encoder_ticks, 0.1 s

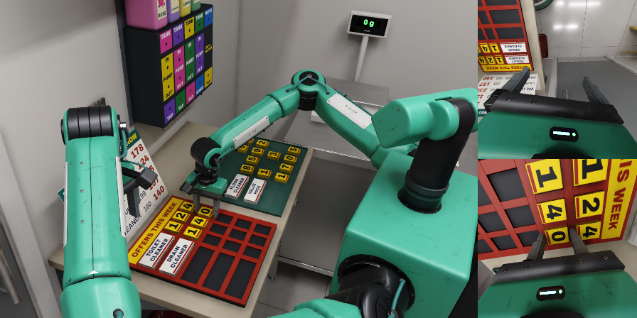R joints 105 19 -113 94 -77 72 -32, 589 -40 929, 0 0 -100, 98 21 0, 49. L joints 128 59 -99 99 -67 109 -137, 520 360 1210, 0 0 -100, 0 100 0, 110. Torso joints 595. Camera 65 701 1730, 41 -72 -56, -85 -52 5
3246,2270,766,3119,1176,2867,1682,49,3502,2716,918,3177,1291,3293,489,110,595

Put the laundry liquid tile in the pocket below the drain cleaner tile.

3248,2270,768,3119,1178,2869,1681,58,3502,2716,918,3178,1291,3293,490,110,595
